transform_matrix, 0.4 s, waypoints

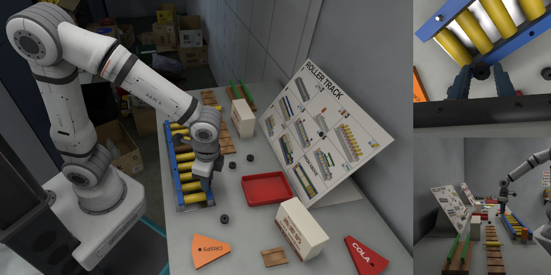R 223 -331 68, 0 -1 -100, 96 27 0, 33. Base. Camera -152 -588 683, 60 41 -69, 56 -83 -1
matrix: -0.265 0.964 0.004 0.223 0.964 0.265 -0.005 -0.331 -0.006 0.002 -1.000 0.068; gripper: 0.033
base: 0.000 0.000 0.000

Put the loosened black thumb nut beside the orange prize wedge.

matrix: 0.540 0.842 0.007 0.223 0.842 -0.540 -0.003 -0.331 0.001 0.008 -1.000 0.067
base: 0.000 0.000 0.001
